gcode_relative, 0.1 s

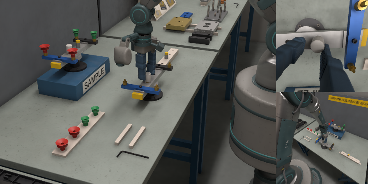R 519 17 99, 0 0 -100, 36 93 0, 36. Base. Camera 52 1275 744, 32 -82 -47, -93 -35 -1

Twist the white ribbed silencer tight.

G91 G1 X-5.0 Y1.7 Z-0.4
